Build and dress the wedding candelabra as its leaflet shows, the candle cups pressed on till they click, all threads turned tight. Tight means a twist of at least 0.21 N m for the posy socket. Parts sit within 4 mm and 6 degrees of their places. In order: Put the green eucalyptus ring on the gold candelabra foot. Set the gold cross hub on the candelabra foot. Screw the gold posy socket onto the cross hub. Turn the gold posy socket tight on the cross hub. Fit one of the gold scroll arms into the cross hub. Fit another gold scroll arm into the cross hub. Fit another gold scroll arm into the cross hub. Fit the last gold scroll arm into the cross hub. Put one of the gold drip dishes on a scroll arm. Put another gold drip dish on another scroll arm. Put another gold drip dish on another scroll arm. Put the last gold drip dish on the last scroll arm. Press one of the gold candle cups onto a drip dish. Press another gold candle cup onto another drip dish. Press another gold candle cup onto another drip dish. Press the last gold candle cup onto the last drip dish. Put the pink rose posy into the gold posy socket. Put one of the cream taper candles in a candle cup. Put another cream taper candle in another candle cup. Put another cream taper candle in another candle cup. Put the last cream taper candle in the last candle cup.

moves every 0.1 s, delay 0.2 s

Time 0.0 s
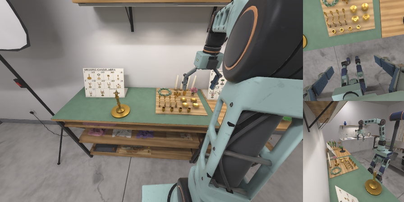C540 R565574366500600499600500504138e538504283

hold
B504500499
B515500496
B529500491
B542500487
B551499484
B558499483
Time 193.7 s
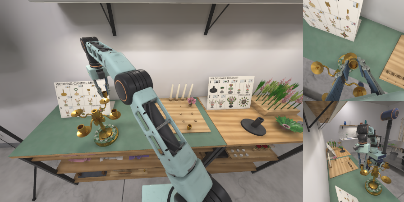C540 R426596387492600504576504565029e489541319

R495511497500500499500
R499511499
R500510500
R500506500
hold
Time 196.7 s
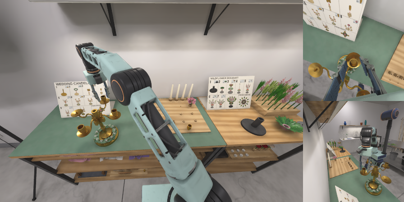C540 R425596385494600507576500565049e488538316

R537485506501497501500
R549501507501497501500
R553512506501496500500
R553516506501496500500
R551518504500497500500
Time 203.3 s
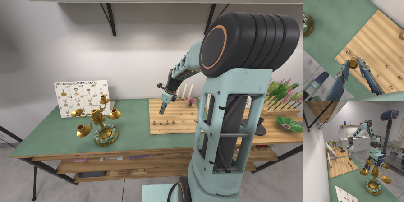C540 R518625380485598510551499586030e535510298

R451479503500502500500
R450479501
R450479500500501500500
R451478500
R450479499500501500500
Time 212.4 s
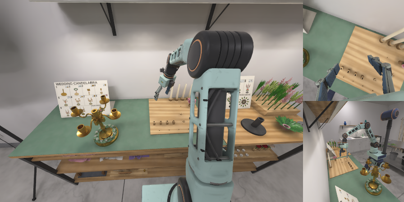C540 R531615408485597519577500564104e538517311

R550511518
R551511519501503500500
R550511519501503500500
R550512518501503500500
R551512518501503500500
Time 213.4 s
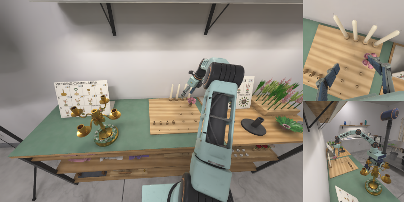C540 R583628427485597521583501556104e563542331

R528514510
R516511506501501500500
R507507503501501500500
R503505502
R501502501
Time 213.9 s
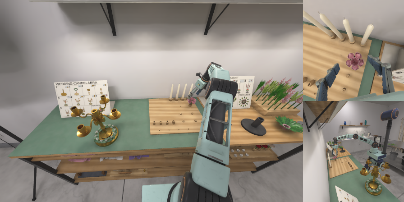C540 R596635432486597522584500554104e570557337

hold
hold
hold
R499509500
R499518501
R500524501
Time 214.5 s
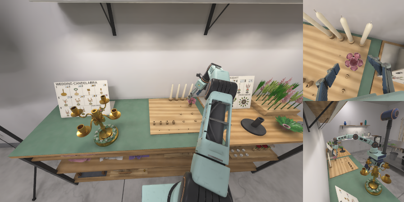C540 R597636432486597522584500554104e570557337

R500524500
R500521500
R500516501
R500510500
hold
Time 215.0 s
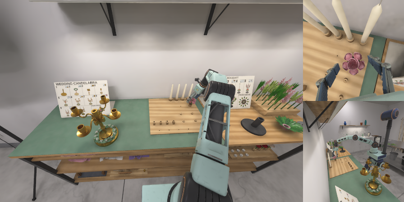C540 R596648432486597522584500554104e571561338

hold
hold
R500500500500500500470
hold
hold
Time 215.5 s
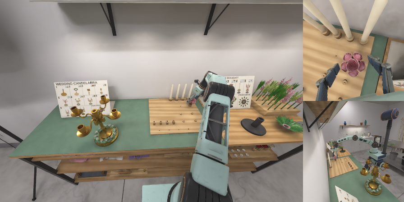C540 R596649432486597522584500554104e571561338

hold
hold
hold
R500499500
R500491500
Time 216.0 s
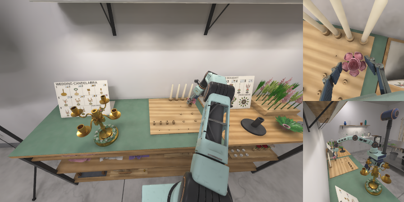C540 R596649432486597522584500554082e571561338

R499482500
R496475500
R491475499
R475475499
R460478497499501500500
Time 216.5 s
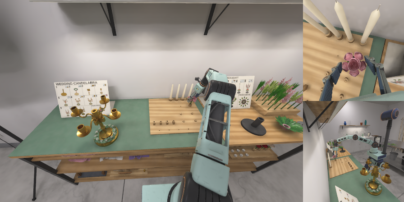C540 R595641432486597522584500554082e569556337

R451480495
R450482494500501500500
R449482493
R449483491
R449484491499501501500
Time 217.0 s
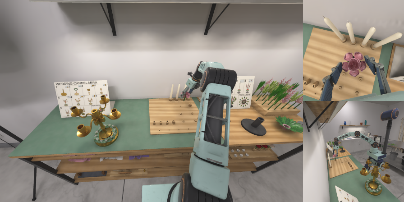C540 R573630430487596523585499553082e556539331

R449484490
R450484489500501500500
R449484488500501500500
R450484487
R450484486499501501500e474484485
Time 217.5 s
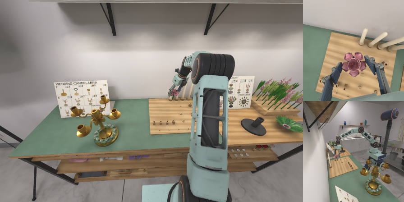C540 R545621424487596523586499551082e543527324

R451484485e476486484
R450484483
R451484482500501500500
R452484482
R452484481
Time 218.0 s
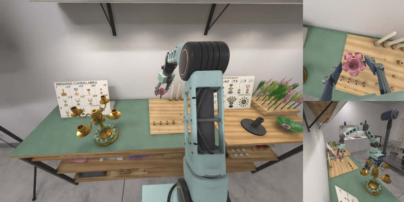C540 R515611415487596524587499549082e530519314

R452484479499501500500
R453483478
R454484477500501501500
R454484476500501501500
R455484476
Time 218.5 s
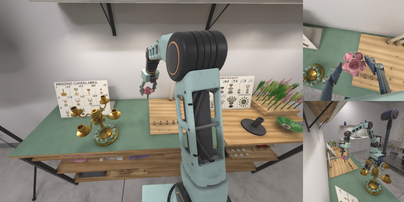C540 R489603404488596524588500547082e522514305

R455484475499501500500
R456484474
R456484472
R457485471500501501500
R457485470
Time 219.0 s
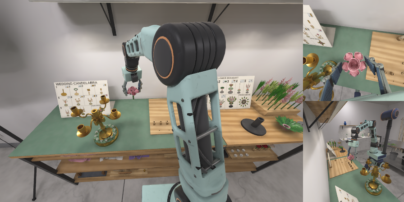C540 R467595391488596524589499546082e515512297

R458484470500501500500
R459485469
R459486469
R460486468500501500500
R461488466
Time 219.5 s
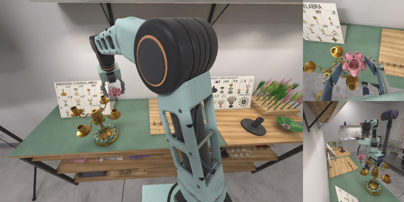C540 R442585373489596525590499544082e509511291

R464490468500501501500
R468493471
R478499479
R486502487499500500500
R493504493
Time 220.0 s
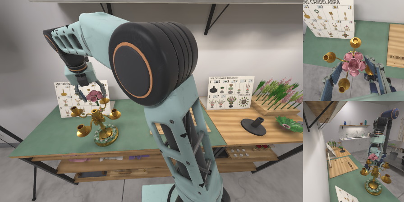C540 R424581357489596525591499542082e503512287

R497504497
hold
hold
hold
R499504500502500499500
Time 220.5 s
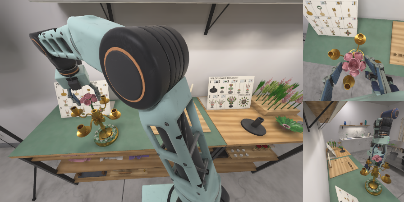C540 R422583355489596524591500542082e501513287

R497508499503500499500
R497510499503500499500
R499509500
R500508500
R500506500
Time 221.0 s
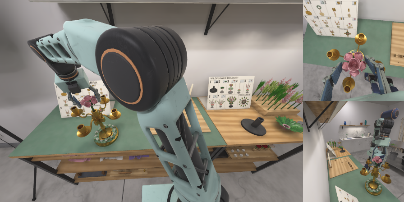C540 R421586355490596528591497542082e500513287

R500503500
hold
R499501500
hold
R499502500
R499508500
R499514500
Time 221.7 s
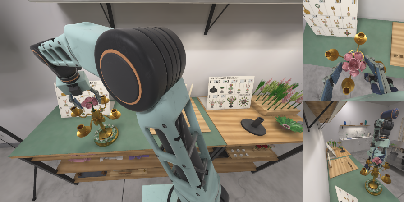C540 R421588355491596528591497542082e500513287

R499516501
R499512500
R499508500
hold
hold
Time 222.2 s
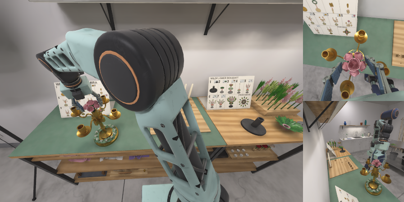C540 R421594355491596528591497542082e500513287

R499501500500500500518
hold
hold
hold
hold
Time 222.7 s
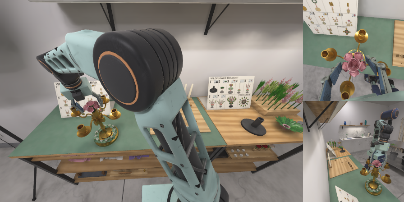C540 R421595355491596528590496542101e499513287

hold
R500495500
R500487500
R500474500
R500461500
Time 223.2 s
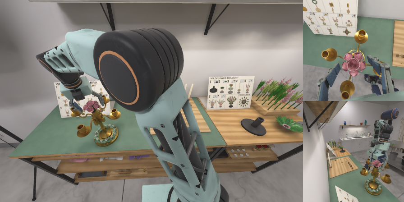C540 R421592355491596528591497542101e500513287

R508458505500502500500
R521465514500505501500
R533479524500507501500
R540496529501508500500
R542510530501509500500
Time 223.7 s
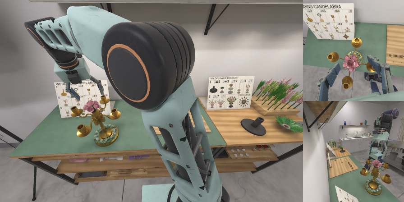C540 R431574362492595529594498535101e504511287

R542517529501509500500
R542519529501509501500
R541521529501509501500
R541521529502508500500
R541521528502508500500
